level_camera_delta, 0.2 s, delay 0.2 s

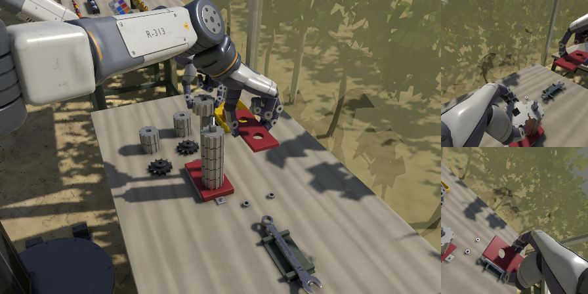R 62 375 555, 5 99 -13, 92 0 40, 45, tips 16 16 125, 23 76 126, 7 76 125, -10 43 56, -22 41 51. L -34 443 760, 6 84 -53, -99 -1 -13, 50, tips 15 -12 125, 24 -76 125, 6 -77 125, -10 -42 56, -22 -42 51. Base. Camera 677, 1 61 79, 100 -1 0

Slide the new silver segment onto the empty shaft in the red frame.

R500500500500500500485t501521496i499489498m500490497r500500499l501499500 L500509500500500500485t502472495i499514497m500513497r499500501l500500500 B500500500
